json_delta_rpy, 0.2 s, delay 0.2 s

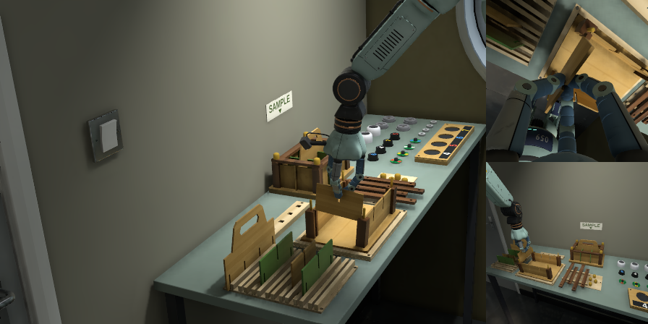R 431 35 148, 12 1 -99, -9 -100 -2, 0, tips 0 -10 147, 5 4 146, -6 4 146. Base. Camera 14 1422 772, 40 -85 -35, -91 -40 -8

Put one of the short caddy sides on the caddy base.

{"arm": {"position": {"x": 3.6, "y": -0.1, "z": -2.5}, "rotation": {"roll": -0.1, "pitch": 1.6, "yaw": 0.0}, "grip": 0.04}}
